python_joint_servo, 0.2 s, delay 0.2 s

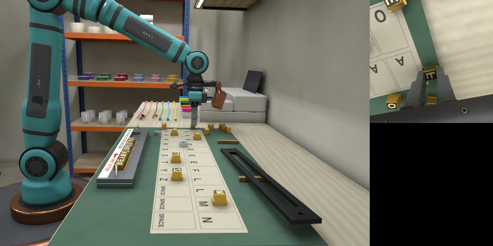R joints -15 1 116 0 63 4, 612 150 37, 0 0 -100, -20 98 0, 19. Camera 777 -855 263, -19 96 -22, 98 20 3
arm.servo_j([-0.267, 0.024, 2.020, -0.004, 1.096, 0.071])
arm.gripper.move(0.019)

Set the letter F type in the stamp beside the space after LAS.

arm.servo_j([-0.172, -0.075, 2.029, -0.005, 1.187, -0.377])
arm.gripper.move(0.000)
